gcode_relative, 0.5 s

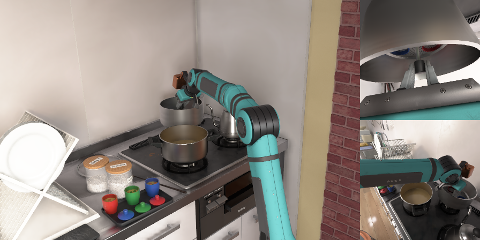R 735 -610 1043, 59 -32 -74, 48 88 1, 23. Camera -153 1051 1711, 44 -82 -37, -89 -46 -5

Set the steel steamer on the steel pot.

G91 G1 X-41.8 Y75.0 Z64.2 A-0.5 B0.1 C-0.5 S0.3
